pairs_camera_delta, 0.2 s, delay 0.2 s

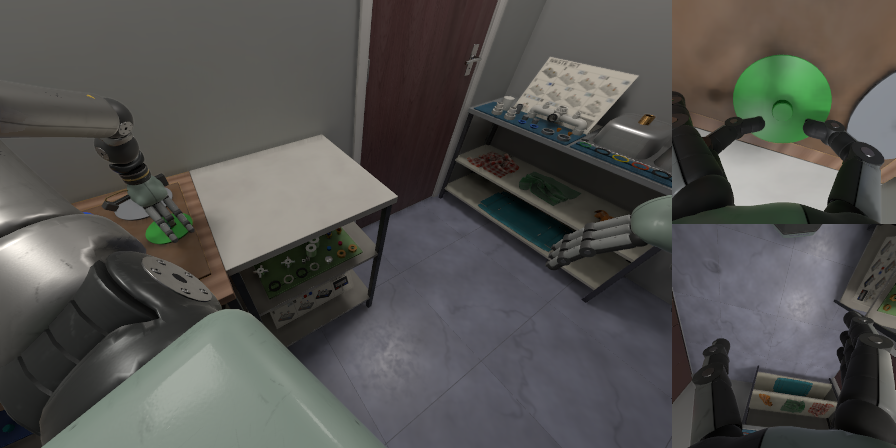R 416 81 381, 0 71 71, -76 -46 45, 126, tips 0 -75 145, 23 74 147, 0 74 147, -23 74 147. L -490 -10 743, 0 70 71, -78 -45 44, 40, tips 0 30 129, 23 -103 129, 0 -28 131, -23 -102 129. Base. Head 40 45. Camera 563, 0 -70 -71

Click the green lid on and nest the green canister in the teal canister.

R: position x=+0 y=+0 z=+0 | L: position x=+0 y=+20 z=+15 rotation rx=+0.1 ry=+0.1 rz=+0.0 grip=-11 thumb thumb_x=+0 thumb_y=-5 thumb_z=+0 index index_x=+0 index_y=+0 index_z=+0 middle middle_x=+0 middle_y=+5 middle_z=+0 ring ring_x=+0 ring_y=+0 ring_z=+0 | base forward=+0 left=+0 turn_left=+0.0 | head pan=-0.2 tilt=+0.0
